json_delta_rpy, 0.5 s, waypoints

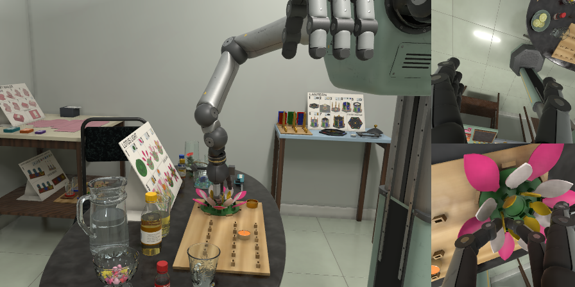R 348 -377 62, -12 -22 -97, -31 -92 25, 0, tips 0 -9 145, 23 84 143, 0 6 147, -23 77 145. L 376 414 550, 0 0 -100, 0 -100 0, 126, tips 0 76 145, 23 -74 147, 0 -74 147, -23 -74 147. Base. Camera 537 823 530, -14 -97 -22, -99 13 3

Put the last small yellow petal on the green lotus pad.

{"right": {"position": {"x": 0.0, "y": 0.2, "z": -5.3}, "thumb": {"thumb_x": 0.0, "thumb_y": 2.7, "thumb_z": -1.6}, "index": {"index_x": 0.0, "index_y": 2.1, "index_z": -1.5}, "middle": {"middle_x": 0.0, "middle_y": -5.4, "middle_z": -2.0}, "ring": {"ring_x": 0.0, "ring_y": -0.1, "ring_z": 0.1}}, "left": {"position": {"x": 0.1, "y": 0.3, "z": -0.1}, "rotation": {"roll": 0.0, "pitch": -0.1, "yaw": 0.0}}, "base": {"forward": 0.0, "left": 0.1, "turn_left": 0.0}}
